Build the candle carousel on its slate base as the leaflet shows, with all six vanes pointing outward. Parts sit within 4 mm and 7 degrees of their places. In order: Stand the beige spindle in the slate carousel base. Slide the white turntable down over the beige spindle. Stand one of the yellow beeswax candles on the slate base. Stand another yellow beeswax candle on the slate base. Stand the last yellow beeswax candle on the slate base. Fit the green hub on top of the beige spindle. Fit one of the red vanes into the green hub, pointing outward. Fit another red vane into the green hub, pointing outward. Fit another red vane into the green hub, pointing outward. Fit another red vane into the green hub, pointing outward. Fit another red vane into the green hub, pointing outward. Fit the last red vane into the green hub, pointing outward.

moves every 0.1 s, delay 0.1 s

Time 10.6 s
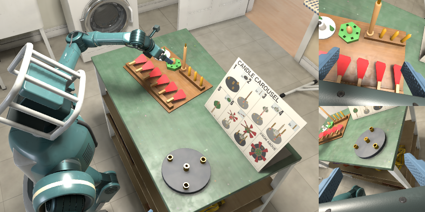C551 R504738327537550578577531444110e428761272 L505744530552576538559500419110e405721526

R500511500e503514497 L500511500e502516500
L500504500
hold
hold
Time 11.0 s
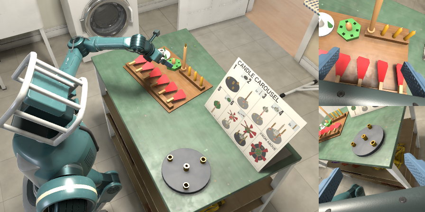C551 R504743328537550578577531444110e429766271 L505749530552576538559500419110e406727526

R500501500
hold
L504501503500500500460
L511500509500500500460
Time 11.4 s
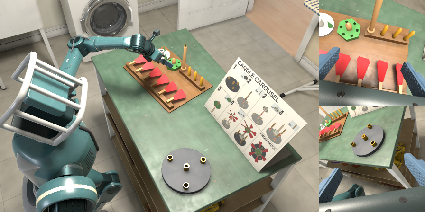C551 R504743327537550578577531444110e429766271 L505749530552576538559500419110e406727526

L520500515500500500460
L528501521500500500460
L532501524500500500460
L533501525500500500460
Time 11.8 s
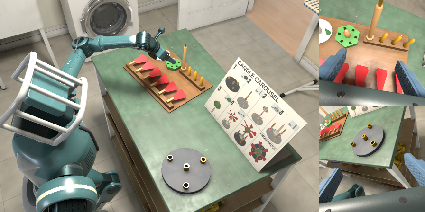C551 R504743327537550578577531444110e429766271 L512749536552577538559500419082e412728525

L528500521500499500467
L521499516
L513499511
L506499505
